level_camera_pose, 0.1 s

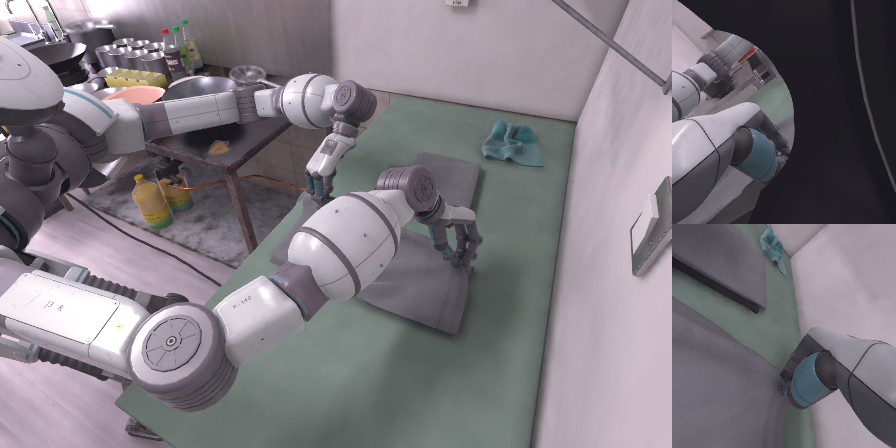R 237 627 548, 21 93 -31, 83 0 56, 0, tips 20 53 150, 25 70 154, 6 67 152. L -62 606 763, -3 100 -4, 55 5 83, 0, tips 22 -54 150, 30 -70 154, 5 -67 153. Base. Camera 697, -4 68 73, 100 5 0
R559657387521593469583500556000t500500500i500500500m500500500 L484651441497600496555505583000t500500500i500500500m500500500 B500500500

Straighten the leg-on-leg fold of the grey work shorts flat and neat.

R559654384t506527488i503477490m500494497 L483646437496600495554506584000t504474488i499522490m501507496
